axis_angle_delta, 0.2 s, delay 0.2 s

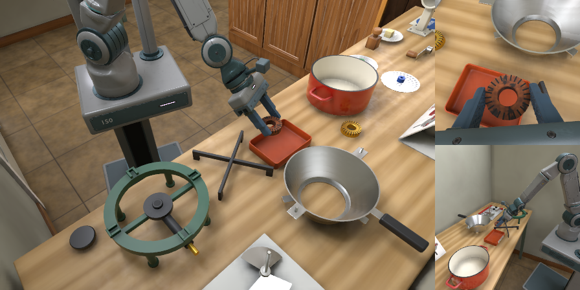R 491 328 121, 51 42 -75, 63 -77 0, 56. Camera 970 4 657, -64 24 -73, 39 92 -4

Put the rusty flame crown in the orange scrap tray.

position: -1.2 4.7 -5.4; rotation: 0.06 -0.01 1.00 5.2; gripper: 4.6
